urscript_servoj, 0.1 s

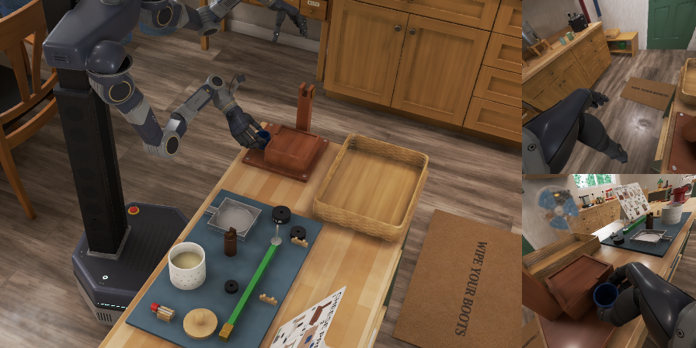R joints -43 29 -27 68 -48 -104 155, 476 61 61, 76 10 -64, 16 -99 4, 46, tips 15 17 124, 21 77 125, 4 78 125, -12 72 122, -27 74 109. L joints 59 63 -44 103 43 -100 52, 524 349 292, 18 -27 -95, -82 -57 1, 96, tips 15 12 123, 21 -106 124, 4 -106 125, -13 -107 122, -28 -104 102. Torso joints 571. Base. Camera 695 -1633 1450, -9 73 -68, 99 15 3
servoj([-0.7468, 0.5060, -0.4750, 1.1826, -0.8348, -1.8192, 2.7100]) # right
rq_move(133) # right
set_thumb([0.015, 0.017, 0.124]) # right
set_index([0.021, 0.077, 0.125]) # right
set_middle([0.004, 0.078, 0.125]) # right
set_ring([-0.012, 0.072, 0.122]) # right
set_little([-0.027, 0.074, 0.109]) # right
servoj([1.0241, 1.0963, -0.7668, 1.7976, 0.7573, -1.7472, 0.9042]) # left
rq_move(0) # left
set_thumb([0.015, 0.012, 0.123]) # left
set_index([0.021, -0.106, 0.124]) # left
set_middle([0.004, -0.106, 0.125]) # left
set_ring([-0.013, -0.107, 0.122]) # left
set_little([-0.028, -0.104, 0.102]) # left
set_torso([0.571])
set_base([0.000, 0.000, 0.0000])

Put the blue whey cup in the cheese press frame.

servoj([-0.7519, 0.5033, -0.4758, 1.1849, -0.8347, -1.8246, 2.7131]) # right
rq_move(172) # right
set_thumb([0.016, 0.033, 0.122]) # right
set_index([0.020, 0.068, 0.124]) # right
set_middle([0.005, 0.072, 0.124]) # right
set_little([-0.027, 0.075, 0.109]) # right
